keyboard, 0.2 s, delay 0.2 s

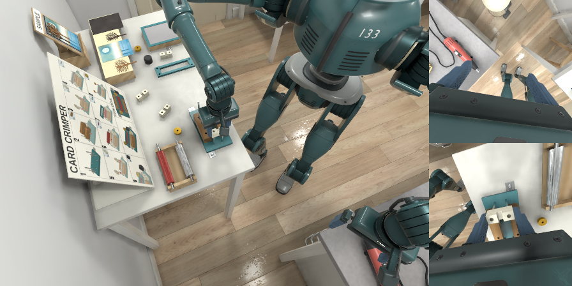R 19 734 423, 0 100 -1, -92 0 -38, 50. L 335 630 74, 0 100 0, -79 0 61, 110. Base. Camera 832, 1 89 46, 100 -1 0

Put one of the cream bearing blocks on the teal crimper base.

R> f6 x10
